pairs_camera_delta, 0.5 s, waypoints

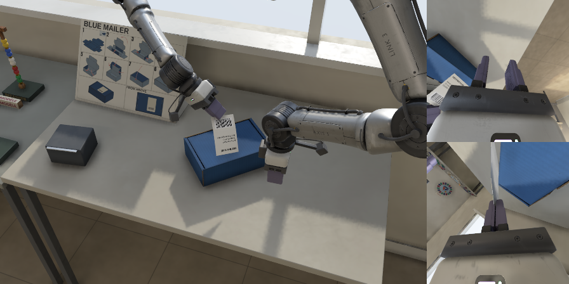R 16 -85 1255, 70 65 28, -44 10 89, 0. L 162 79 1097, 2 73 69, -28 66 -69, 34. Base. Camera 1778, -2 -73 -69

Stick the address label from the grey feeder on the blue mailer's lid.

R: position x=-6 y=+23 z=+45 rotation rx=+0.0 ry=-0.3 rz=-0.4 grip=-1 | L: position x=+0 y=+0 z=+0 rotation rx=+0.0 ry=+0.0 rz=+0.0 | base forward=+0 left=+0 turn_left=+0.0
